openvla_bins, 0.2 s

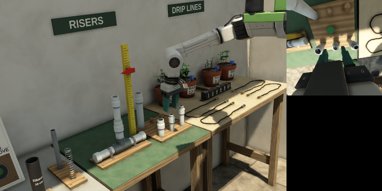R 123 53 1304, -1 90 43, 74 -28 61, 45. Base. Camera 619, -8 -94 -33

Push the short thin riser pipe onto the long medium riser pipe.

129 133 132 128 128 128 122 128 128 128
